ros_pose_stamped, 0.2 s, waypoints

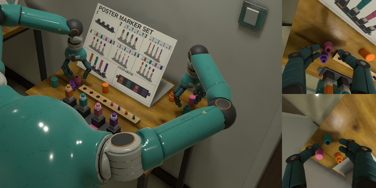R 620 -235 72, 1 1 -100, -58 82 0, 51, tips 0 -35 145, 12 34 146, -12 34 147. L 539 242 55, 1 0 -100, 34 -94 1, 45, tips 0 32 145, 12 -30 147, -12 -31 147. Base. Camera -436 -502 1069, 67 30 -67, 47 -88 7
right_pose: {position: {x: 0.6201, y: -0.2351, z: 0.0723}, orientation: {x: -0.303, y: 0.953, z: 0.003, w: 0.004}}
right_gripper: {position: 0.0515}
right_thumb: {thumb_x: 0.0000, thumb_y: -0.0348, thumb_z: 0.1449}
right_index: {index_x: 0.0115, index_y: 0.0337, index_z: 0.1464}
right_middle: {middle_x: -0.0115, middle_y: 0.0339, middle_z: 0.1466}
left_pose: {position: {x: 0.5388, y: 0.2420, z: 0.0549}, orientation: {x: 0.985, y: 0.170, z: 0.003, w: 0.002}}
left_gripper: {position: 0.0452}
left_thumb: {thumb_x: 0.0000, thumb_y: 0.0317, thumb_z: 0.1454}
left_index: {index_x: 0.0115, index_y: -0.0304, index_z: 0.1467}
left_middle: {middle_x: -0.0115, middle_y: -0.0308, middle_z: 0.1466}
base: {forward: 0.0000, left: 0.0000, turn_left: 0.000}

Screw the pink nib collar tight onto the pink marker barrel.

right_pose: {position: {x: 0.6201, y: -0.2351, z: 0.0722}, orientation: {x: -0.303, y: 0.953, z: 0.003, w: 0.004}}
right_gripper: {position: 0.0516}
right_thumb: {thumb_x: 0.0000, thumb_y: -0.0349, thumb_z: 0.1449}
right_index: {index_x: 0.0115, index_y: 0.0338, index_z: 0.1463}
right_middle: {middle_x: -0.0115, middle_y: 0.0340, middle_z: 0.1465}
left_pose: {position: {x: 0.5391, y: 0.2430, z: 0.0319}, orientation: {x: 0.985, y: 0.171, z: 0.003, w: 0.003}}
left_gripper: {position: 0.0368}
left_thumb: {thumb_x: 0.0000, thumb_y: 0.0267, thumb_z: 0.1454}
left_index: {index_x: 0.0115, index_y: -0.0255, index_z: 0.1467}
left_middle: {middle_x: -0.0115, middle_y: -0.0258, middle_z: 0.1467}
base: {forward: -0.0001, left: -0.0001, turn_left: 0.000}
